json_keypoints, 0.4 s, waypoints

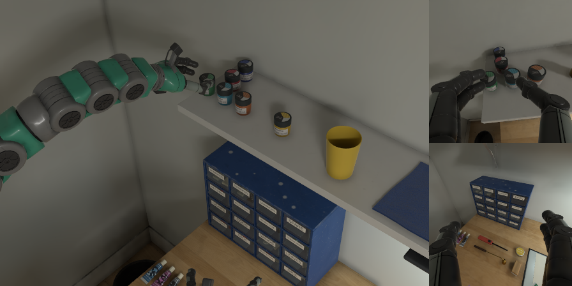R 527 -231 1168, 82 43 -37, 48 -87 6, 126, tips 0 -75 146, 12 74 147, -12 74 147. L 790 103 1409, 89 2 -46, -6 -99 -16, 48, tips 0 33 146, 12 -32 146, -12 -32 146. Camera 69 -754 2204, 49 56 -67, 72 -69 -5
{"right": {"points": [427.8, -282.9, 1212.0, 491.2, -167.2, 1163.7, 562.1, -294.7, 1172.5], "thumb": [0.0, -74.9, 145.6], "index": [11.5, 73.6, 146.7], "middle": [-11.5, 73.6, 146.7]}, "left": {"points": [683.6, 100.5, 1463.9, 788.2, 69.7, 1403.3, 792.2, 136.6, 1414.2], "thumb": [0.0, 33.1, 145.6], "index": [11.5, -31.8, 146.3], "middle": [-11.5, -32.2, 146.4]}}

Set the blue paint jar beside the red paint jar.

{"right": {"points": [427.3, -282.7, 1211.9, 491.0, -167.1, 1163.8, 561.7, -294.7, 1172.6]}, "left": {"points": [616.2, 100.0, 1475.1, 719.1, 67.6, 1412.3, 721.4, 136.2, 1418.4], "thumb": [0.0, 33.3, 145.7], "index": [11.5, -32.1, 146.3], "middle": [-11.5, -32.6, 146.3]}}
